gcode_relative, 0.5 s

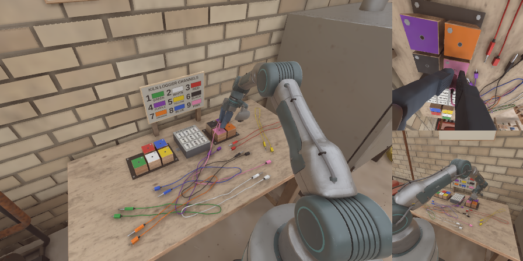R 676 -235 98, 4 39 -92, -98 18 3, 10. Base. Camera 45 324 760, 66 -40 -64, -54 -84 -3

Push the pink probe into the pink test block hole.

G91 G1 X-0.1 Y1.6 Z2.1 A-3.9 B0.8 C0.5 S25.0
